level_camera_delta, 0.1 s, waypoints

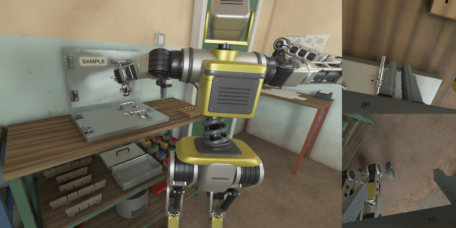R 546 160 904, 0 100 0, 100 0 2, 110. L -32 302 1076, 0 100 1, 64 0 -77, 10. Base. Camera 415, 2 36 93, 100 -6 0

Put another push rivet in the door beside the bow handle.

R500500500 L463499492500499500490 B500500500
